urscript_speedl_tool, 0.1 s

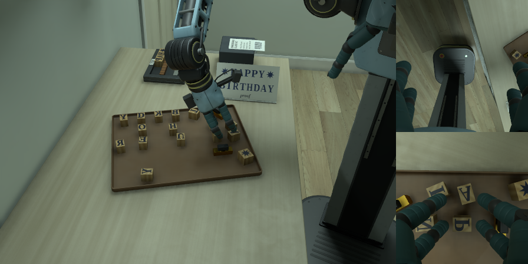R 66 580 776, 41 91 8, 19 0 -98, 34, tips 19 -25 131, 19 25 131, -19 25 131, -19 -25 131. L 285 303 534, 0 100 0, -88 0 47, 112, tips 19 66 131, 19 -66 131, -19 -66 131, -19 66 131. Base. Camera 629, 0 61 79, 100 -1 0

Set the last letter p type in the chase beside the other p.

speedl(in_tool([-0.007, 0.009, 0.015, 0.00, 0.00, 0.00]), a=5) # right
rq_move(177) # right
set_thumb([0.000, 0.000, 0.000]) # right
set_index([0.000, 0.000, 0.000]) # right
set_middle([0.000, 0.000, 0.000]) # right
set_ring([0.000, 0.000, 0.000]) # right
speedl(in_tool([0.000, 0.000, 0.000, 0.00, 0.00, 0.00]), a=5) # left
rq_move(0) # left
set_thumb([0.000, 0.000, 0.000]) # left
set_index([0.000, 0.000, 0.000]) # left
set_middle([0.000, 0.000, 0.000]) # left
set_ring([0.000, 0.000, 0.000]) # left
set_base([0.000, 0.000, 0.00])
